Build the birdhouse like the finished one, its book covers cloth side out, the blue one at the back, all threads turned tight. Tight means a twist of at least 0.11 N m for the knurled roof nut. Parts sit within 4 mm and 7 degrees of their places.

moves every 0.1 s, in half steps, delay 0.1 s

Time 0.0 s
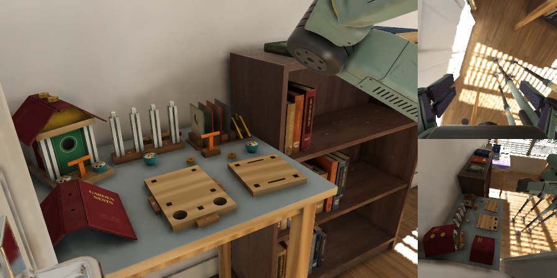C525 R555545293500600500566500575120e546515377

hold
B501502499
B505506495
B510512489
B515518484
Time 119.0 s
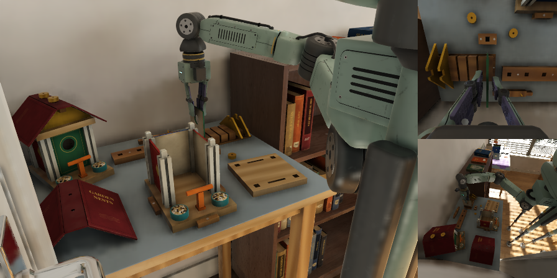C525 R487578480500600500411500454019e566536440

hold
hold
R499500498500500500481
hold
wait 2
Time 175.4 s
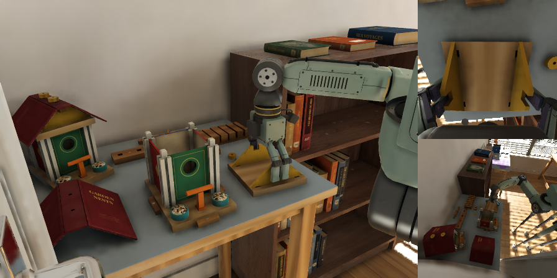C525 R533602428501600500464500593120e618547397

hold
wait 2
R500498500
R500496500
R496476498
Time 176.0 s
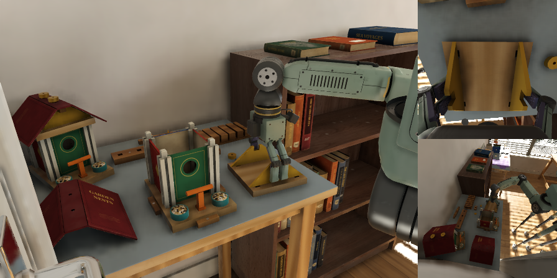C525 R533601428501600500464500593114e618547397

R489442496500498500500
R478412493
R468394491e468442512
R461384489500498500500e463408503
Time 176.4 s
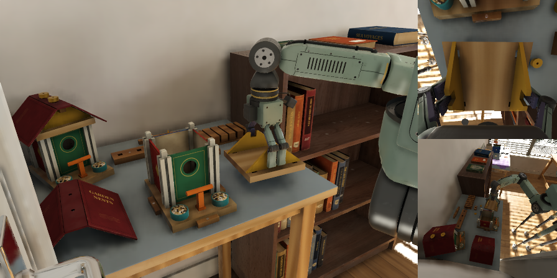C525 R529585427500600500463500593114e613539399

R460380487e459396496
R449390483498496501500e453420501
R432404479498496501500e435438511
R413432472500494500500e420464524
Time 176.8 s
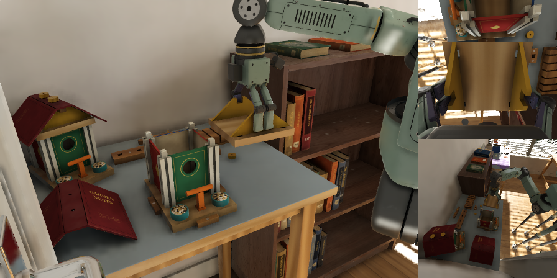C525 R518562424500600499461501592114e603522400

R393464465500494500500e405484534
R385490465500494500500e397492534
R382500464501494502500e395490525
R393504465501494502500e407492517
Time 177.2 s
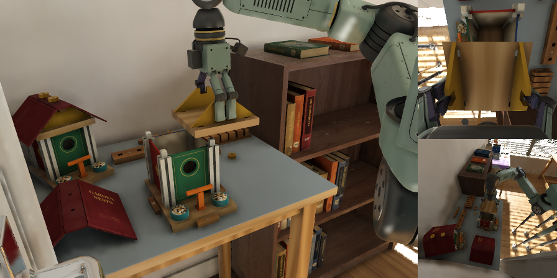C525 R497557417501600499457501590114e587519405

R416512473501494502500e427496510
R442518482
R472522492
R490516498
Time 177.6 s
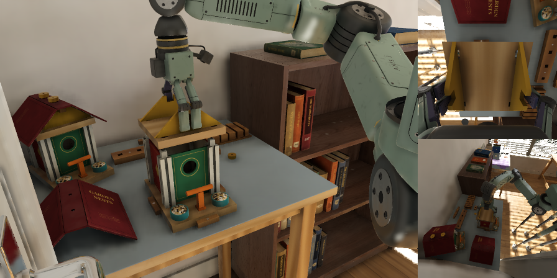C525 R481561412500600500454500589114e569518408

hold
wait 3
R500500500
hold
hold
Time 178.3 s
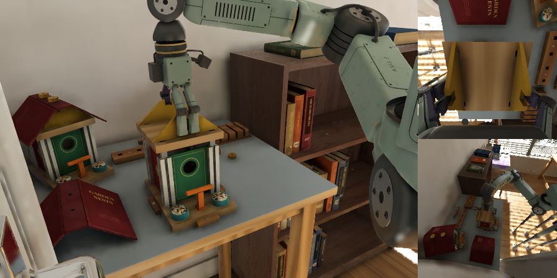C525 R481562412500600500455500589114e569519408

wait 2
R501502502
R501506502
R500508500
R500510500
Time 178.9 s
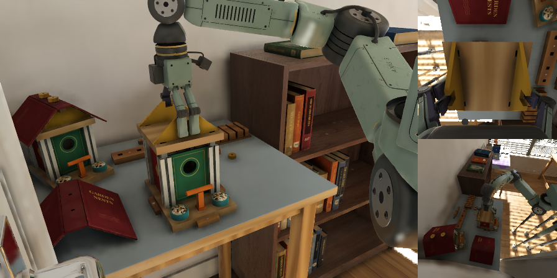C525 R481563412500600500455500589114e569520408

R500510500
R500510500
R500510500
R502508499
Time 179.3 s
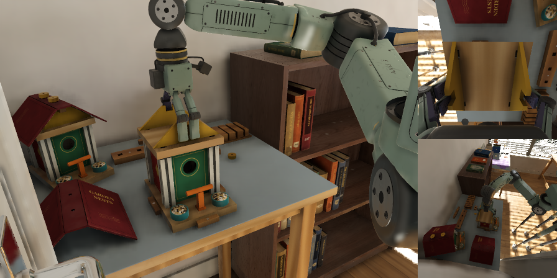C525 R481566412500600500455500589114e570521409

R502508499
R500506500
hold
hold
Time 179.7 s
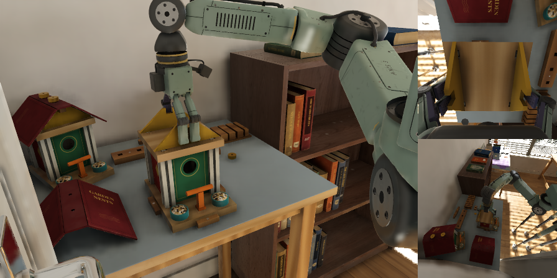C525 R481567412500600500455500589114e570522409

R500502500500498500506
R500500500
R500498500
R500494500
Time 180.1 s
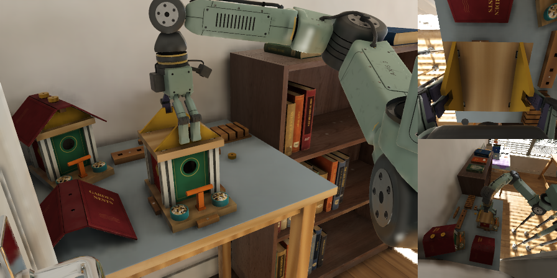C525 R481567412500600500454500589120e570522409

R500476500e499484493
R500456500e496474490
R500444500e494472490
R500446500e492476491
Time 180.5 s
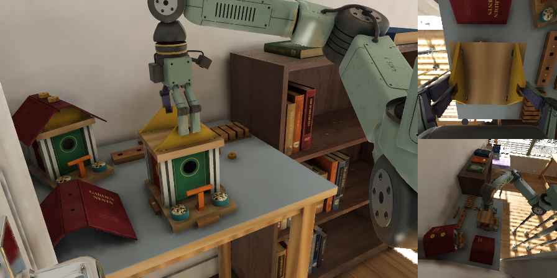C525 R481559412500600500454500589120e569518408

R500462500e493484492
R500474500e495490494
R500488500e497494497
hold
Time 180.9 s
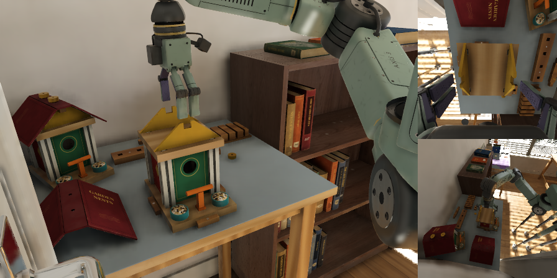C525 R481553412500600500454500589120e568515406

hold
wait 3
R500498500
R500496500
R500496500
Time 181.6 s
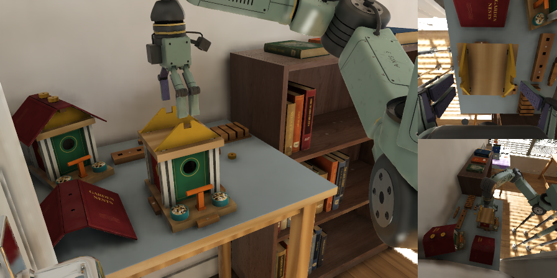C525 R481553412500600500454500589120e568515406

hold
hold
B502500500
B509497500
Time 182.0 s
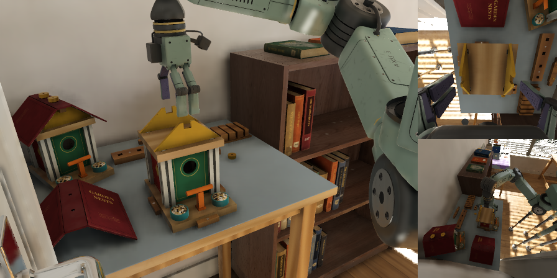C525 R481552412500600500454500589120e568515407

B523492500
B538487500
B547484499
B549483499
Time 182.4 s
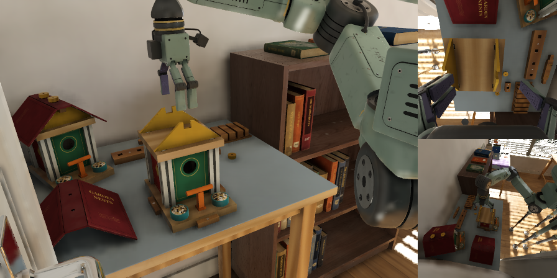C525 R479552426500600500454500589120e566515421

B542485500
B528491500
B512496500
hold
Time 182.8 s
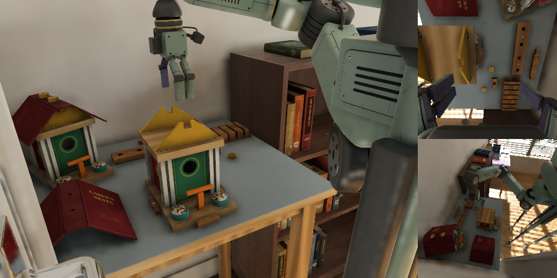C525 R476553441500600499454501589120e564515435

hold
hold
hold
hold
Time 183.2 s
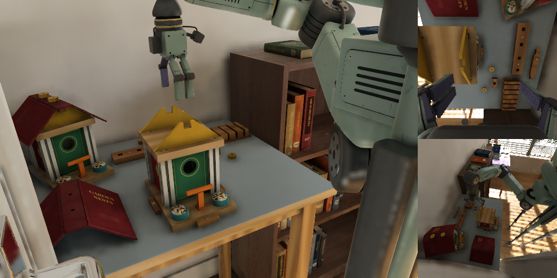C525 R477552440500600500454500589120e564515434

hold
hold
hold
R490502525500500500460
R476510552500500500460
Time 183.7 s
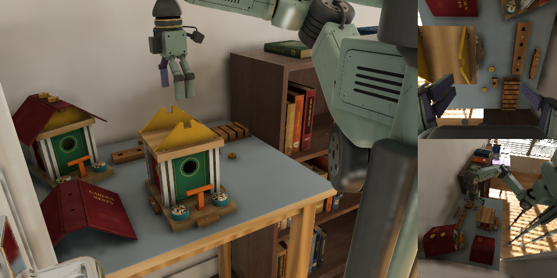C525 R476552441500600500454500589120e563515434

R468534576500500500460e462522511
R462558588500500500460e456532514
R461572595500500500460e452542515
R459578593501500502460e448546513
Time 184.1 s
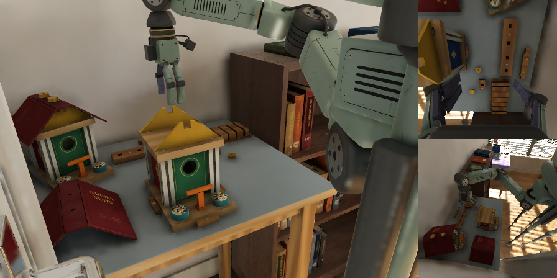C525 R468563459500600499454501589094e553522437

R459580593503500500460e443548510
R458580595503500500460e433550505
R459580593e428550499
R461578589e421548492
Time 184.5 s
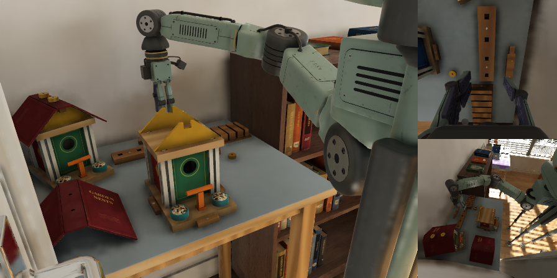C525 R460580479501600499454501589057e538533438

R468568573
R476558555
R485544534
R492530518
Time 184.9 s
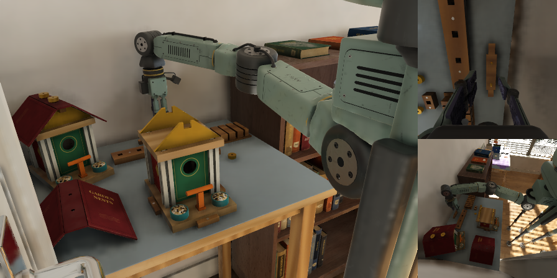C525 R455592491500600499454501589045e525541435

hold
hold
R500500500
hold
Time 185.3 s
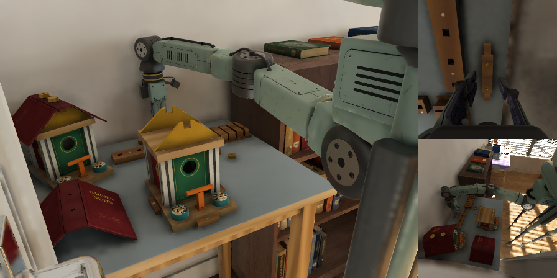C525 R454594492500600500454500589045e524542435

hold
R500506500
R500514500
R500528500
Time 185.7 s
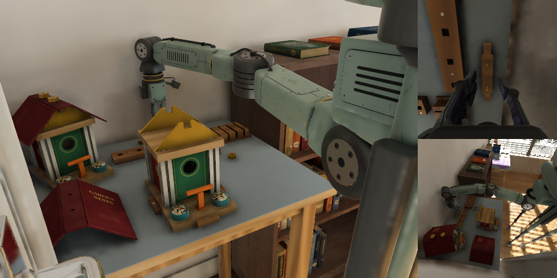C525 R454595492500600500454500589045e525542436

R500538500
R500536500
R500524500
R500510500
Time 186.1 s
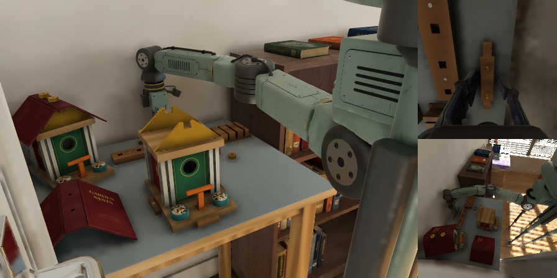C525 R454602492500600500454500589045e526546436

hold
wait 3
R499500498500500500460
R499500498500500500460
R500500500500500500460
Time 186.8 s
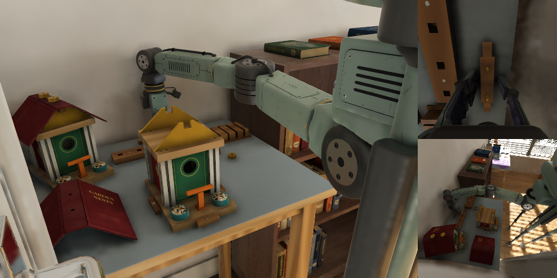C525 R454602492500600500454500589043e526546437

R500500500500500500460
hold
hold
hold
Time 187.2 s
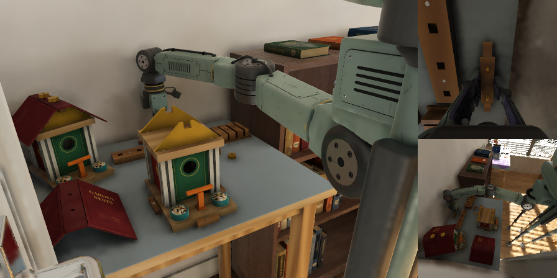C525 R454602492500600500454500589026e526546437

hold
R500498500
R500494500
R503476492500504500500
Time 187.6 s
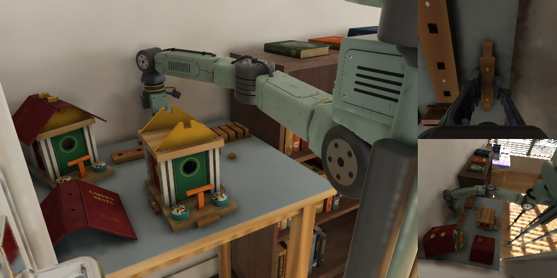C525 R454602492500600500454500589025e526546436

R509448471500516500500e538464507
R518424447500530500500e560448511
R527412424500542500500e571442512
R529410411498550501500e572440507
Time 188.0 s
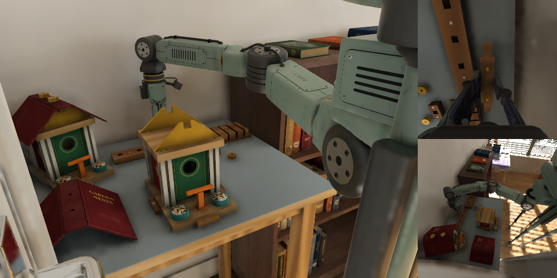C525 R457588482500600501472499596025e537537439

R531408404497554500500e567440498
R532408406497554500500e556440491
R532410406497554500500e549440487
R531408404497556500500e542438482
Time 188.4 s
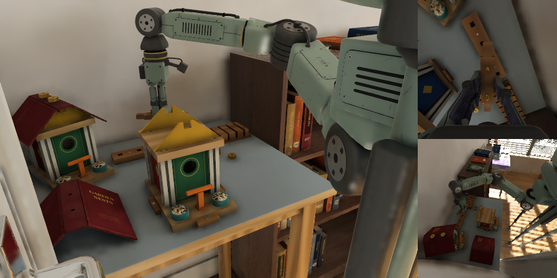C525 R464569462499600501510499599025e550524437

R531406402497556500500e537434476
R533412400497556500500e531452481
R534424399497558500500e531464484
R536442389497564500500e529476488
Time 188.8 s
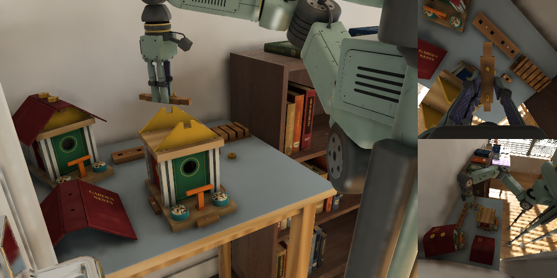C525 R471551441499600501550500587025e559513433

R540466378499568498500e531482489
R538488382499568498500e524498497
R533502400497558500500e517504501
R522512428496542498500e508512506
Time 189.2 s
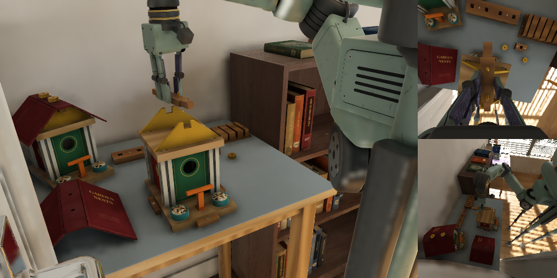C525 R478547419500600502581499559025e564511432

R513516460497524500500e501520510
R506514482497510500500e498518510
Re500510506
hold
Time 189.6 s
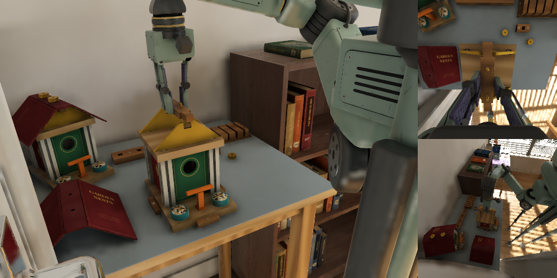C525 R481550412500600500589500546025e565514433

R499500498
hold
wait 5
R501502502500502500500
R501506502
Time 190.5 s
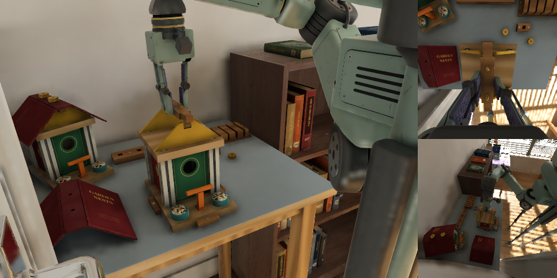C525 R481550411500600500589500546025e564514433

R500508503
R500506503
R500504500
hold
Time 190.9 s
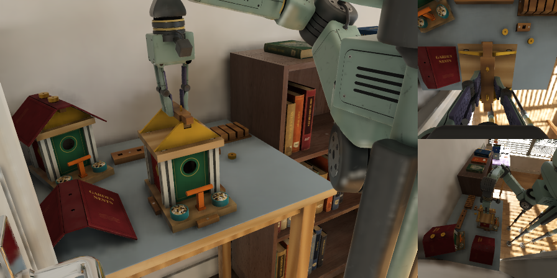C525 R481551412500600500589500545025e565515434

R500502500
R501502502
hold
R500504500
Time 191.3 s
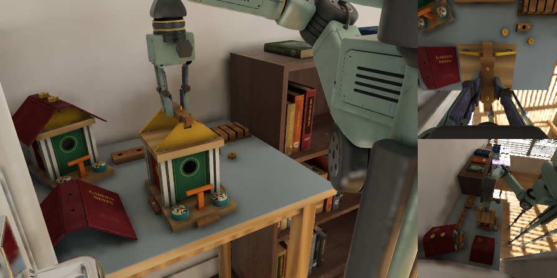C525 R481551412500600500589500546025e565515434

hold
R500506500
R500510500
R500514500
